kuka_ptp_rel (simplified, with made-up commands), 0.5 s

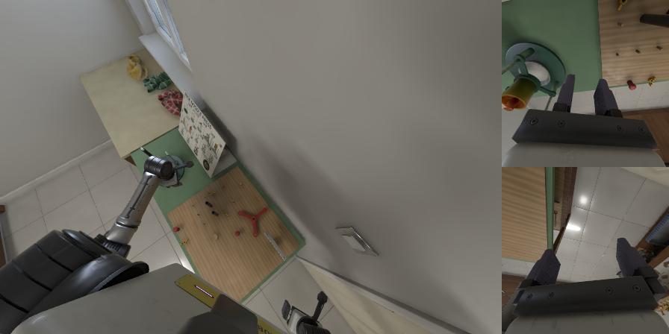R joints -58 15 -6 137 3 -78 15, 50 -250 203, 0 0 -100, 0 -100 0, 94. L joints -22 24 18 109 28 -94 -54, 263 454 188, 0 0 -100, -72 -69 0, 34. Torso joints 616. Base. Head 27 68. Camera 211 26 960, 33 17 -93, 46 -89 0

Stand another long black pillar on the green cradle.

L: PTP_REL {A1 -2.91, A2 -8.82, A3 -10.08, A4 4.43, A5 -11.30, A6 2.54, A7 6.61}
